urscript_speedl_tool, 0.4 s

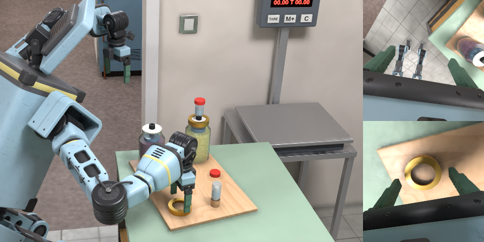R 37 1050 1453, -1 100 0, -40 0 92, 99. L -213 799 1888, 0 100 0, 67 0 -74, 110. Base. Camera 1103, 2 46 89, 100 -4 0

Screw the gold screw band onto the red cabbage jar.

speedl(in_tool([-0.001, -0.001, 0.034, 0.00, 0.00, 0.00]), a=5) # right
rq_move(26) # right
speedl(in_tool([0.000, 0.000, 0.000, 0.00, 0.00, 0.00]), a=5) # left
rq_move(0) # left
set_base([0.000, 0.000, 0.000])
